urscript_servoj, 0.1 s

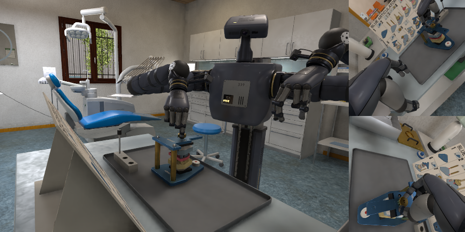R joints 83 30 -74 112 63 -76 44, 505 -2 144, 1 1 -100, 79 61 1, 9, tips 16 30 125, 16 63 125, 7 45 69, -10 41 63, -22 41 56. L joints 91 86 -62 133 98 -76 20, 390 279 227, 0 0 -100, -87 50 0, 68, tips 15 -5 125, 24 -88 125, 6 -88 126, -10 -40 66, -22 -39 59. Torso joints 654. Camera 1030 389 330, -76 -61 -20, -63 77 3
servoj([1.4532, 0.5221, -1.2945, 1.9569, 1.1079, -1.3301, 0.7665]) # right
rq_move(231) # right
set_thumb([0.016, 0.030, 0.125]) # right
set_index([0.016, 0.063, 0.125]) # right
set_middle([0.007, 0.045, 0.069]) # right
set_ring([-0.010, 0.041, 0.063]) # right
set_little([-0.022, 0.041, 0.056]) # right
servoj([1.5916, 1.5020, -1.0777, 2.3159, 1.7153, -1.3350, 0.3445]) # left
rq_move(75) # left
set_thumb([0.015, -0.005, 0.125]) # left
set_index([0.024, -0.088, 0.125]) # left
set_middle([0.006, -0.088, 0.126]) # left
set_ring([-0.010, -0.040, 0.066]) # left
set_little([-0.022, -0.039, 0.059]) # left
set_torso([0.654])

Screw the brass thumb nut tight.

servoj([1.4536, 0.5213, -1.2948, 1.9586, 1.1075, -1.3315, 0.7693]) # right
rq_move(232) # right
set_thumb([0.017, 0.027, 0.124]) # right
set_index([0.015, 0.066, 0.125]) # right
set_middle([0.007, 0.045, 0.068]) # right
set_little([-0.021, 0.041, 0.056]) # right
servoj([1.5919, 1.5033, -1.0775, 2.3163, 1.7160, -1.3347, 0.3438]) # left
rq_move(74) # left
set_middle([0.006, -0.089, 0.126]) # left
set_little([-0.021, -0.039, 0.059]) # left
